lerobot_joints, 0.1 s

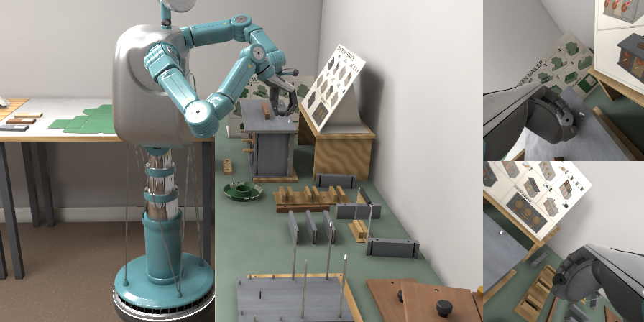R joints 43 51 -15 125 51 -102 37, 460 -311 301, 1 0 -100, 100 -1 1, 19, tips 15 29 124, 23 63 125, 6 63 125. L joints 108 9 -116 83 93 -103 159, 483 130 223, 0 0 -100, -1 -100 0, 23, tips 15 -25 124, 24 -62 126, 6 -63 125. Torso joints 376. Base. Camera 238 -2033 788, 5 93 -36, 100 -4 2
{"right_j1.pos": 43.1, "right_j2.pos": 51.4, "right_j3.pos": -15.3, "right_j4.pos": 124.9, "right_j5.pos": 50.6, "right_j6.pos": -101.9, "right_j7.pos": 36.7, "right_grip.pos": 20, "right_thumb_x.pos": 14.8, "right_thumb_y.pos": 28.6, "right_thumb_z.pos": 124.5, "right_index_x.pos": 23.4, "right_index_y.pos": 63.0, "right_index_z.pos": 125.1, "right_middle_x.pos": 5.9, "right_middle_y.pos": 62.5, "right_middle_z.pos": 125.0, "left_j1.pos": 107.5, "left_j2.pos": 8.7, "left_j3.pos": -115.7, "left_j4.pos": 83.4, "left_j5.pos": 93.1, "left_j6.pos": -103.1, "left_j7.pos": 158.8, "left_grip.pos": 24, "left_thumb_x.pos": 15.3, "left_thumb_y.pos": -24.7, "left_thumb_z.pos": 124.4, "left_index_x.pos": 23.9, "left_index_y.pos": -62.1, "left_index_z.pos": 125.6, "left_middle_x.pos": 6.4, "left_middle_y.pos": -63.1, "left_middle_z.pos": 125.2, "t1.pos": 376.0, "forward.pos": 0.0, "left.pos": 0.0, "turn_left.pos": 0.0}

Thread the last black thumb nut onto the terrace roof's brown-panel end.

{"right_j1.pos": 43.1, "right_j2.pos": 51.4, "right_j3.pos": -15.3, "right_j4.pos": 124.9, "right_j5.pos": 50.6, "right_j6.pos": -101.9, "right_j7.pos": 36.7, "right_grip.pos": 4, "right_thumb_x.pos": 15.7, "right_thumb_y.pos": 53.7, "right_thumb_z.pos": 115.5, "right_index_x.pos": 21.9, "right_index_y.pos": 50.4, "right_index_z.pos": 121.4, "right_middle_x.pos": 5.5, "right_middle_y.pos": 50.1, "right_middle_z.pos": 119.5, "left_j1.pos": 107.5, "left_j2.pos": 8.7, "left_j3.pos": -115.7, "left_j4.pos": 83.4, "left_j5.pos": 93.1, "left_j6.pos": -103.1, "left_j7.pos": 158.8, "left_grip.pos": 5, "left_thumb_x.pos": 17.3, "left_thumb_y.pos": -49.7, "left_thumb_z.pos": 117.4, "left_index_x.pos": 21.9, "left_index_y.pos": -54.1, "left_index_z.pos": 122.6, "left_middle_x.pos": 5.4, "left_middle_y.pos": -52.1, "left_middle_z.pos": 121.2, "t1.pos": 376.0, "forward.pos": 0.0, "left.pos": -0.1, "turn_left.pos": 0.0}
